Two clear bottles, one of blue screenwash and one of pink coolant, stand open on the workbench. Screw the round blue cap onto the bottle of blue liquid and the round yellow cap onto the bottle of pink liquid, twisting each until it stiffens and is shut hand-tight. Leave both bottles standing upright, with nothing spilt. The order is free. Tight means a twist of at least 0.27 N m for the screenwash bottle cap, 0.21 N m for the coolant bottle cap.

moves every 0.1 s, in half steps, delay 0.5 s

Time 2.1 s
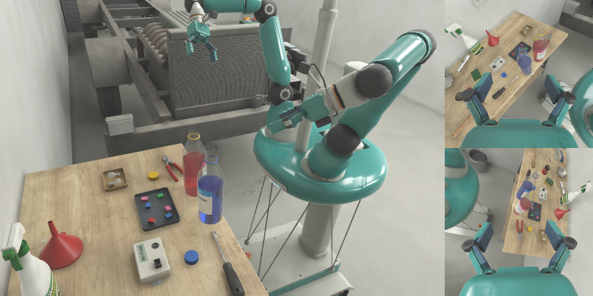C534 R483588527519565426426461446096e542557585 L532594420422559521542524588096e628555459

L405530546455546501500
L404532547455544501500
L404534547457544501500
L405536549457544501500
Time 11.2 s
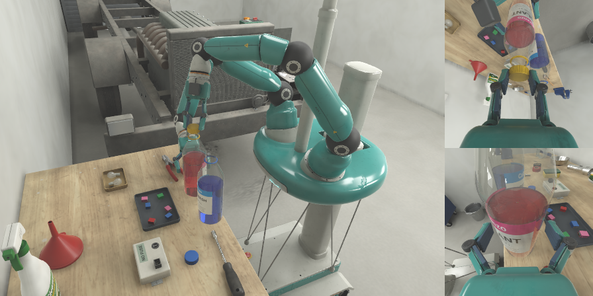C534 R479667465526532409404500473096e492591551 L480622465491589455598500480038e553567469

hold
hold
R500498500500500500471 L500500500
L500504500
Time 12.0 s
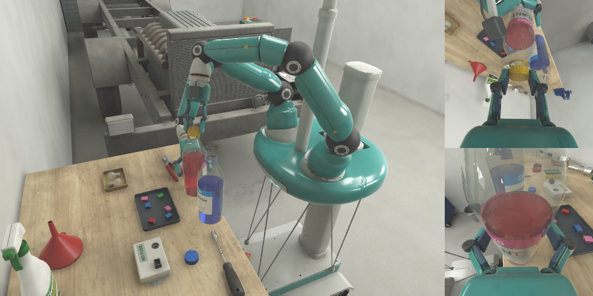C534 R480668462526532409404500473096e493592549 L480624465491589455598500480038e553567468

hold
hold
L503500503500502500514
hold
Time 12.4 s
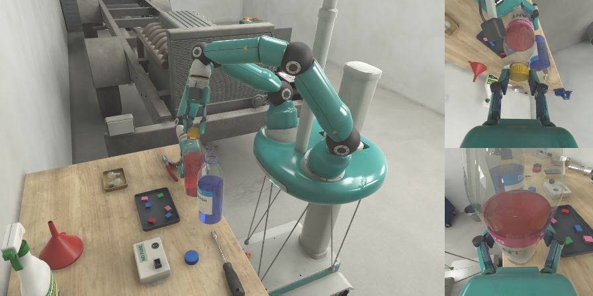C534 R480668462526531409404500473077e492592549 L480625465491589455598500480038e553567468

hold
L500498500
hold
hold
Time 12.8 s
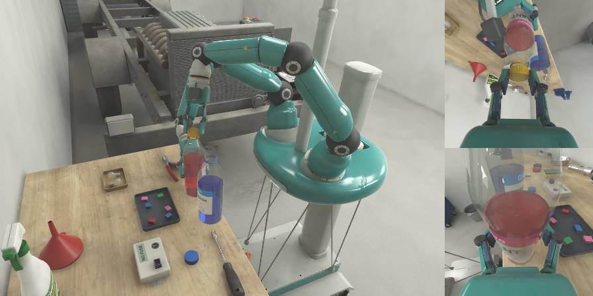C534 R480668462526532409404500473075e492592549 L480625465491589455598500480038e553567468

L502498501500494500500
L500498500506464499500
L498500499511440499500
L497500497518452500500
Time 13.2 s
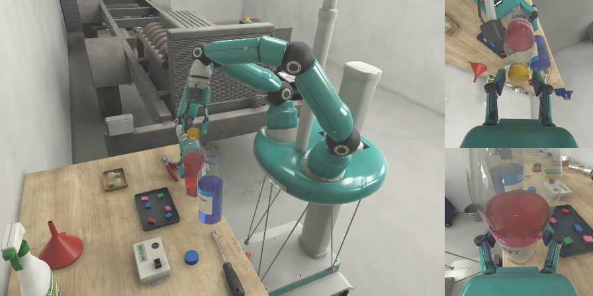C534 R480668462526532409404500473075e492592549 L480626465490589455598500479052e553567468

L500498497524476502500
L504496495527486505500
L503498497527486505500
L501500498525480505500
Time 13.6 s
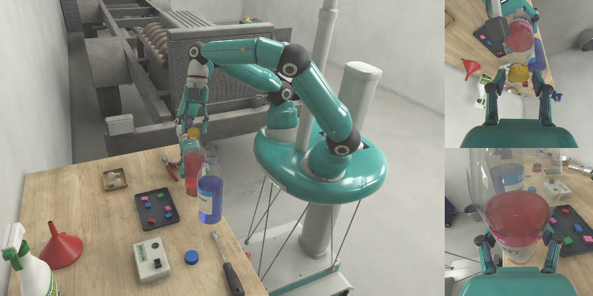C534 R480668462526532409404500473075e492592549 L480626465498590456600500497052e551569469

L501498498522476505500
L501498498519472505500
L503498500516466506500
L503498500513460506500
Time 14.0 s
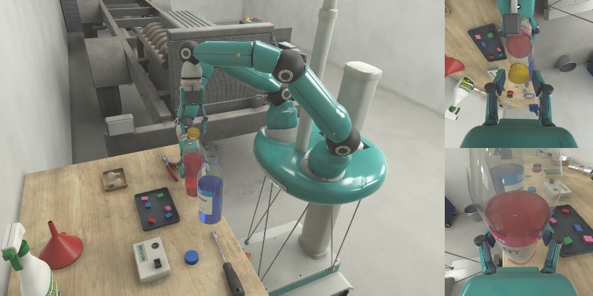C534 R480668462526532409404500473075e492592549 L479626465504596474599500517052e547572466

L501498498511456506500
L503498500509452505500
L503498500506448505500
L500498500505450504500
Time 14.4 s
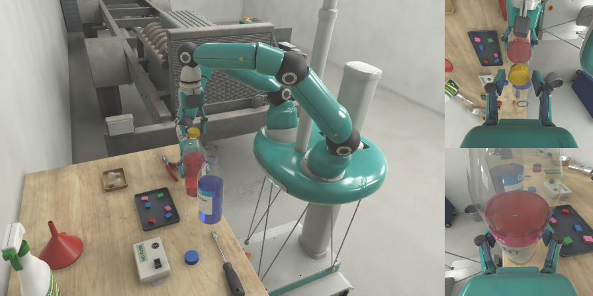C534 R480668462526532409404500473075e492592549 L479626464504599490593500536052e548572461

L502498501503454503500
L502498501502466501500
L502496501499478502500
hold
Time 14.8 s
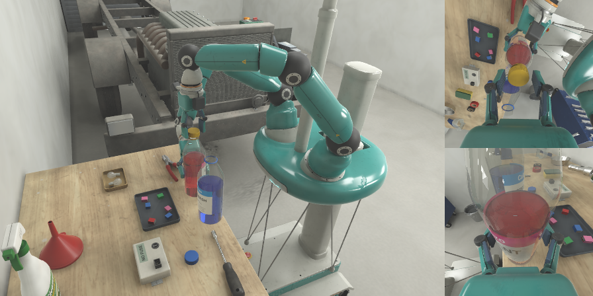C534 R480668462526532409404500473075e492592549 L479627464502600498576500565052e550571458

L502498501500498500500
hold
hold
L502496501500500500478
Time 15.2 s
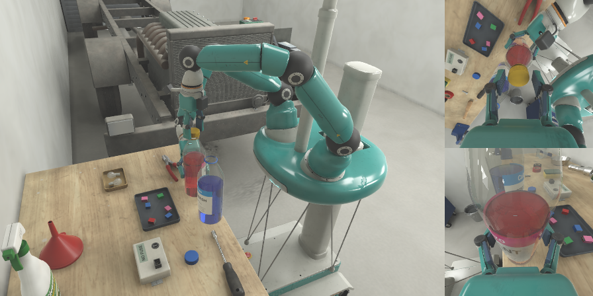C534 R480668462526532409404500473075e492592549 L479627464500600500553500585052e551570457

hold
hold
hold
hold
hold
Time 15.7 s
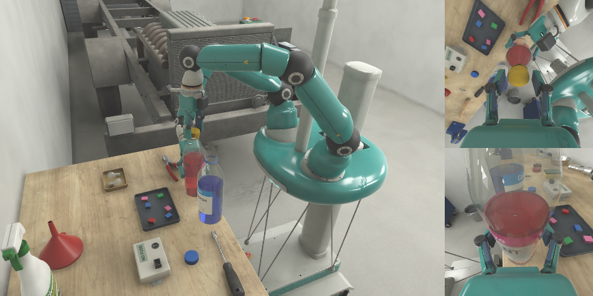C534 R480668462526532409404500473075e492592549 L479627464500600500551500586052e551570457

hold
hold
L502500501
L502500501500504500500
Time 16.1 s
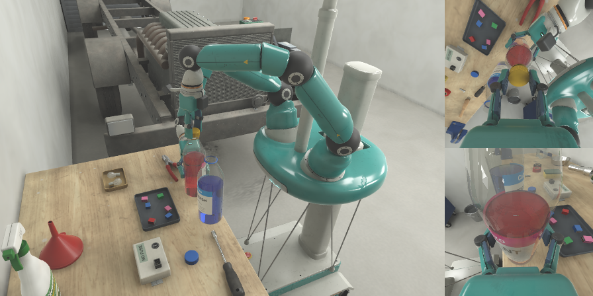C534 R480668462526532409404500473075e492592549 L479626464500600500551500586038e551570457

L503502500500510500500
L502502501500522500500
L502502501501534498500
L502502501501548498500
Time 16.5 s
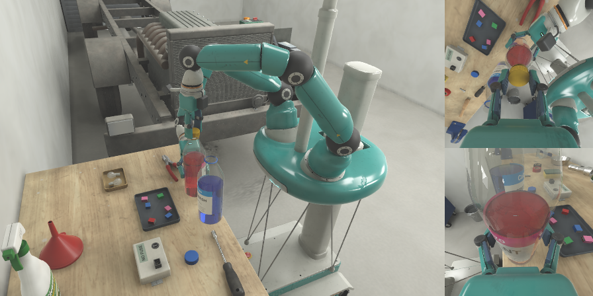C534 R480668462526532409404500473075e492592549 L479626464500600500551500586038e551570457

L503502500500562500500
L502502501500580500500
L502502501501596498500
L502502501501604498500
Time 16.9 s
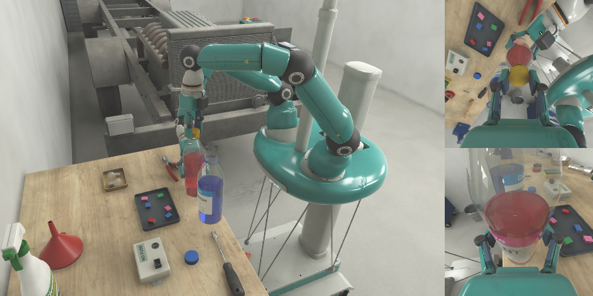C534 R480668462526532409404500473075e492592549 L479626464500600500557500582038e551570457

L503502500500606500500
L502502501498608499500
L502502501500608497500
L502502501500606497500
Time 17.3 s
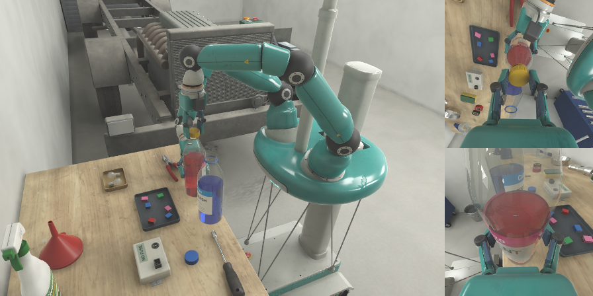C534 R480668462526532409404500473075e492592549 L479627464499600500587501549038e551570457

R503498500 L503502500500606500500
L503502500500606500500
L500502500498606499500
L500502500498606499500
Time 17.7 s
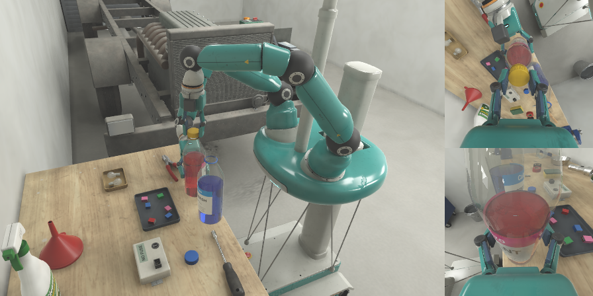C534 R480668462526532409404500473075e492592549 L479627464499600500597501474038e551570457

L502502501498606499500
L502502501500608500500
L502502501500608500500
L500502500499606502500
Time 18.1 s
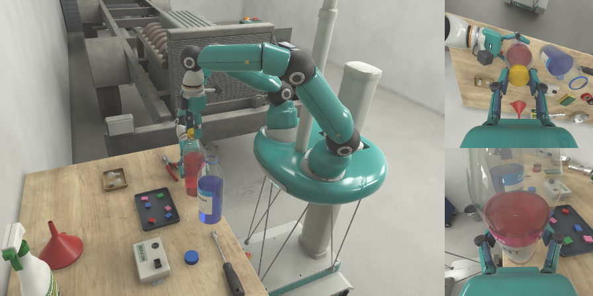C534 R480668462526532409404500473075e492592549 L479627464499600500551501414038e551570457

L502502501499606502500
L502502501500606500500
L500502500500606500500
L500502500500608500500
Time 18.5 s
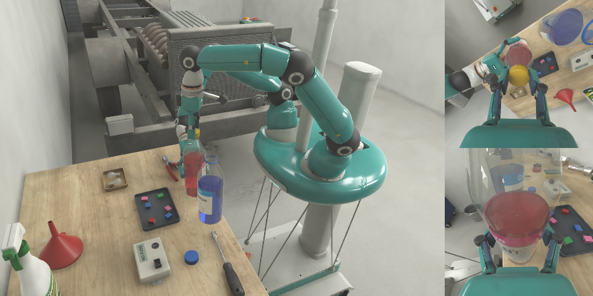C534 R480668462526531409404500473075e492592549 L479627464500600500475500403038e551570457

L502502501500608500500
L502502501500604500500
L502502501500600500500
L502502501502586501500
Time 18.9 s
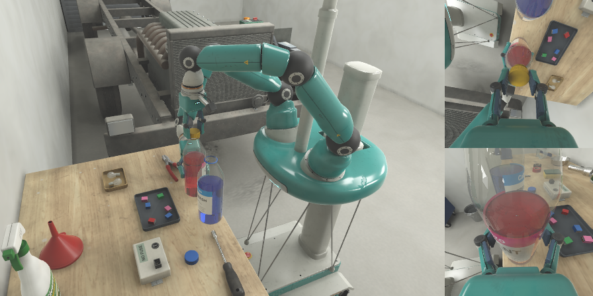C534 R480668462526531409404500473075e492592549 L480627464500600500414500448038e551570457

L502502501502572501500
L502502501500552500500
L501500498500534500500
L500500497500522500500
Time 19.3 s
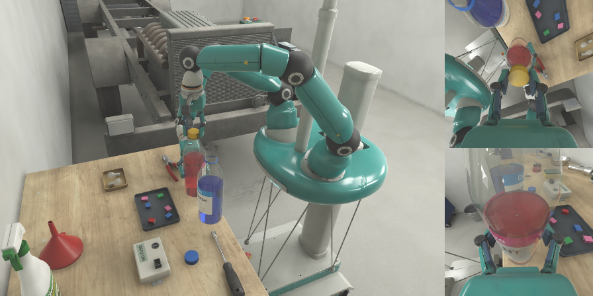C534 R480668462526532409404500473075e493592549 L479627464500600500403500523038e551570457

L500502497500516500500
hold
hold
L498502499499504502521
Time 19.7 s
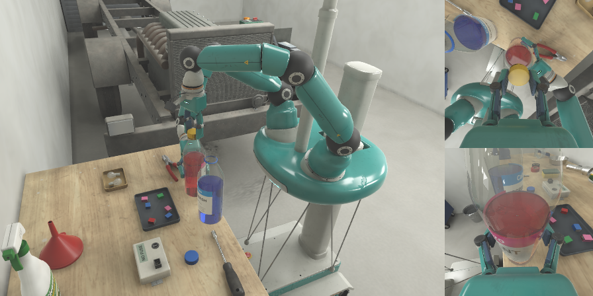C534 R480668462524532408403500475075e493591549 L480627464500600500426500567039e551570457

hold
hold
hold
L503496500
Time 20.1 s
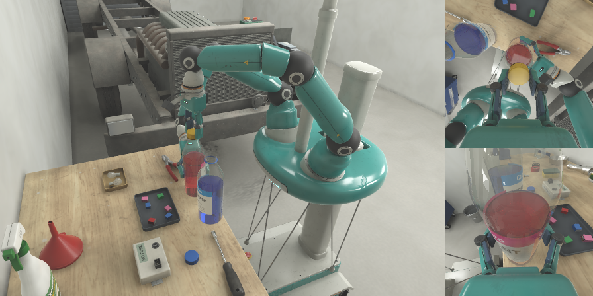C534 R480668461524532408403501474075e493592549 L480627464500600500432500574038e551570457

hold
L503494500
L502480501500498500500
L501462498500494500500
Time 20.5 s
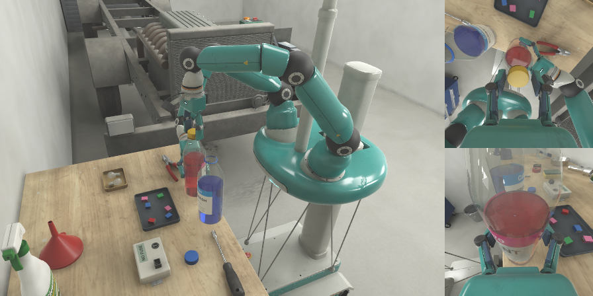C534 R480668462526531409404500473075e492592549 L479628464500600500433500575056e551570457

L502438488500478500500
L502422473500462500500
R500492500 L499436448500444500500
R500486500 L499462426501428498500
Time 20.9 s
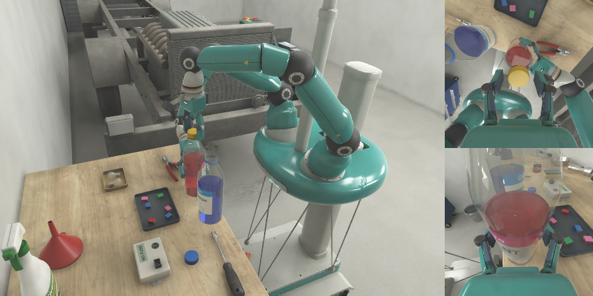C534 R480668462526531409404500473075e492592549 L479628464500600500434500575059e551570457

R494484498 L499480419501422498500
R488484498 L500488425498420499500
R486488499 L501494430497420500500
R484490500 L502502432499420502500
